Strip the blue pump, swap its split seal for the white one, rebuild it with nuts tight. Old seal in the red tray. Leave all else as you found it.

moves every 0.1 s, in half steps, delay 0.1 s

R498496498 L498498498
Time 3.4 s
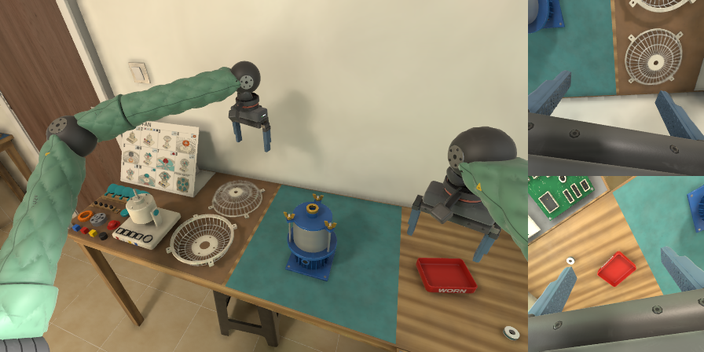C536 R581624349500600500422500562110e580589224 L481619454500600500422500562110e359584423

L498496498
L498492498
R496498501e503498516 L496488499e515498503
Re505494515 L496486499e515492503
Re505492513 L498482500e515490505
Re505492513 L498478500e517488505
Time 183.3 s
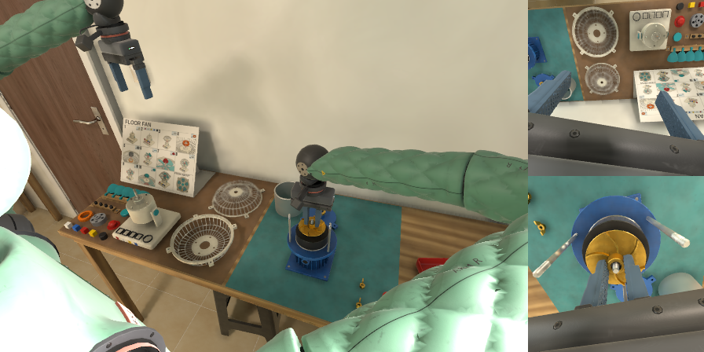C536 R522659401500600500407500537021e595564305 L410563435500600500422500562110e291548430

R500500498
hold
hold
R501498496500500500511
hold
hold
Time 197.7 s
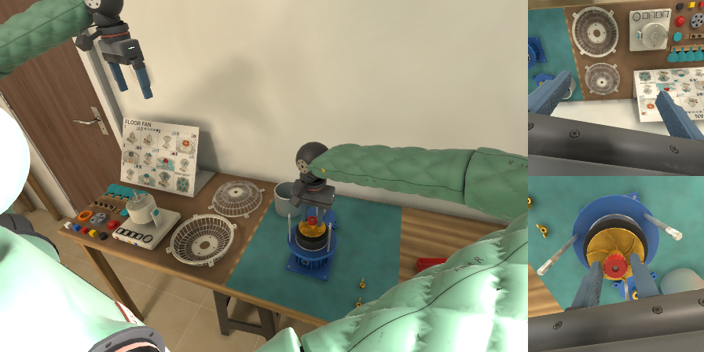C536 R522656401500600500402500522036e595563305 L410563435500600500422500562110e291548430

R502496498500394500500e499508506
R500498498500402500500
R500496498500438500500
R500498498500478500500
hold
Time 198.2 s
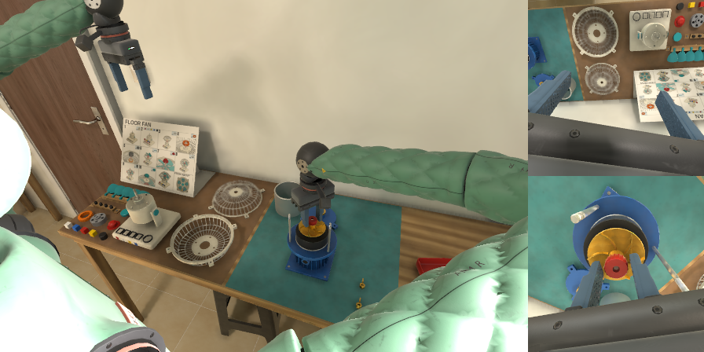C536 R522656401500600500410500455036e595565304 L410563435500600500422500562110e291548430

R501498496500500500480
hold
hold
hold
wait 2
R500498498502546500500e498500509
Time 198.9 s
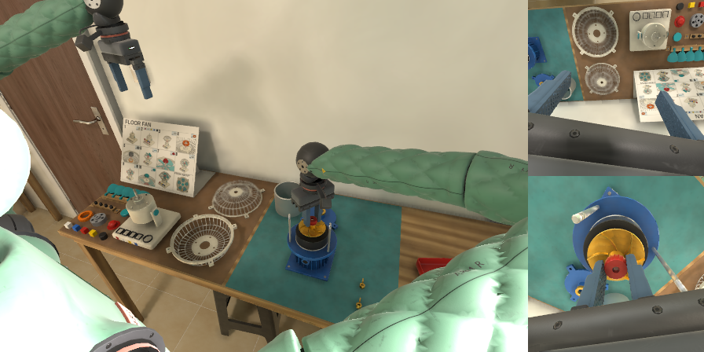C536 R522656401500600500411500455027e595565304 L410563435500600500422500562110e291548430

R500498498502592500500
R502498498500606500500e494492511
R502498498500608500500
R502498498500608500500
R502498498500608500500e494494511
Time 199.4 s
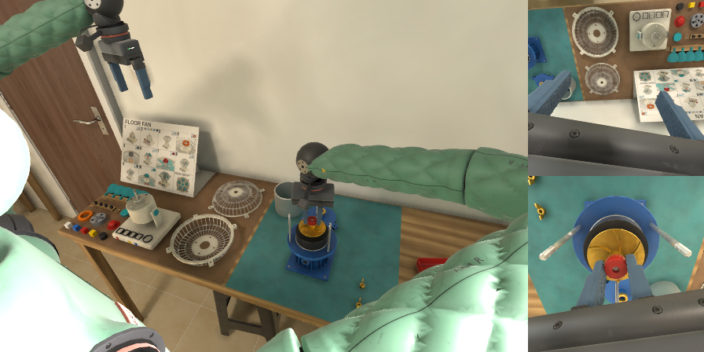C536 R522656401500600500407500538027e595563304 L410563435500600500422500562110e291548430

R502498498500608500500
R502498498500606500500
R502498498500608500500e494494511
R502498498500608500500
R502498498500606500500
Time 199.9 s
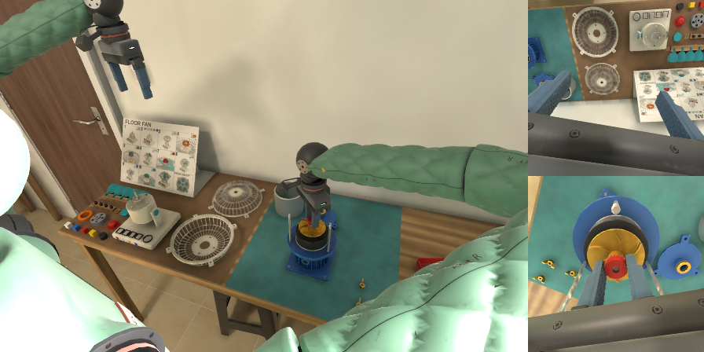C536 R522656401500600500484500599027e594560305 L410563435500600500422500562110e291548430

R502498498500608500500e494494511
R502498498500608500500
R502498498500606500500
R502498498500608500500e494494511
R502498498500608500500
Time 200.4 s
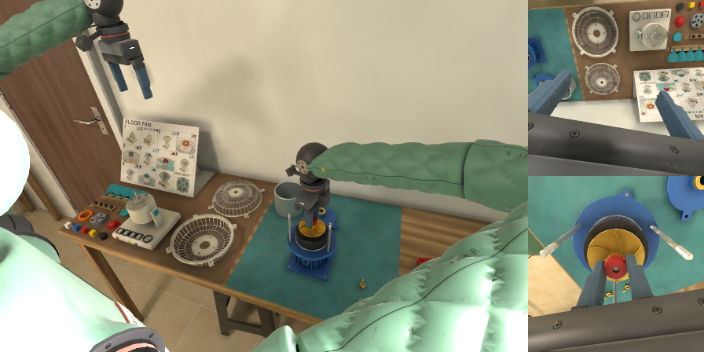C536 R522656401500600500576500565027e593557305 L410563435500600500422500562110e291548430

R502498498500608500500e492490514
R502498498500608500500
R502498498500606500500e494492511
R502498498500608502500
R502498498500608502500e492490512
